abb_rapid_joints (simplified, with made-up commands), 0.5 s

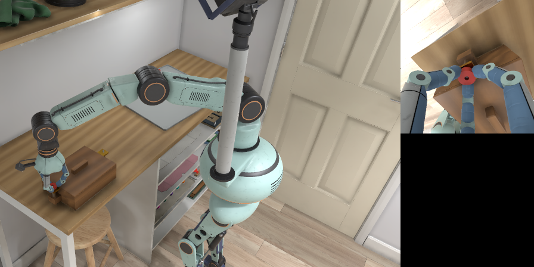R joints -55 66 47 -4 65 114, 388 566 94, 0 0 -100, 54 -84 0, 18, tips 0 -18 146, 15 8 145, -13 9 145. Torso joints 321. Base. Camera -456 1164 1115, 37 -71 -60, -83 -54 13
MoveAbsJ [-55.3,65.5,47.0,-3.8,65.5,114.1], v10, fine, tool0;
g_MoveTo 17.6;
Set_thumb [0.0,-17.7,145.5];
Set_index [15.1,7.6,145.3];
Set_middle [-13.1,8.9,145.0];
Set_torso [321.0];
Set_base [0.0,0.0,0.0];

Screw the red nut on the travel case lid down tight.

MoveAbsJ [-55.4,65.4,47.0,-3.8,65.5,117.9], v10, fine, tool0;
g_MoveTo 0.0;
Set_thumb [0.0,-11.2,142.0];
Set_index [6.2,4.1,140.8];
Set_middle [-5.3,1.6,140.0];
